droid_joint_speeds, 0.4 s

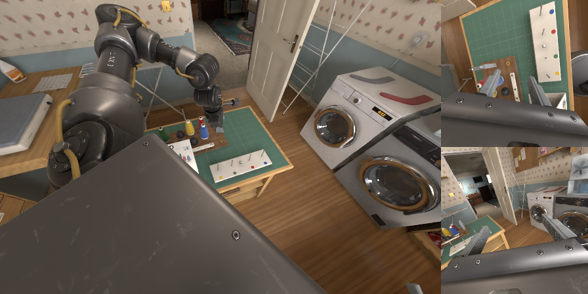R joints -36 26 40 136 -41 6 -132, 371 -359 1135, 88 47 -7, 47 -88 0, 110. L joints 110 60 -124 130 -64 -24 -78, 465 378 1086, 37 3 -93, -74 -60 -32, 58. Torso joints 891. Base. Head 43 54. Camera 104 50 1578, 43 40 -81, 68 -73 0

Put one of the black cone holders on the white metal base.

[0.00, 0.00, 0.00, 0.00, 0.00, 0.00, 0.00, 0.00, -0.07, 0.37, 0.04, -0.04, -0.14, -0.16, 0.67, 0.51, -0.001, 0.000, 0.000, 0.000, 0.00, 0.00]
